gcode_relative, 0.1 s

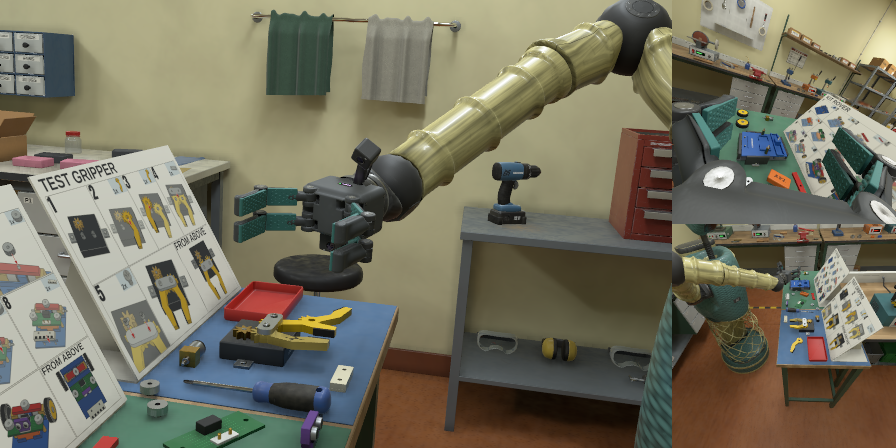R 471 303 255, -32 94 -9, 94 33 7, 112. Base. Camera -104 725 428, 74 -63 -22, -64 -77 6

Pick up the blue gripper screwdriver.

G91 G1 X0.5 Y2.1 Z-5.7 A-1.8 B0.2 C-1.0 S111.9
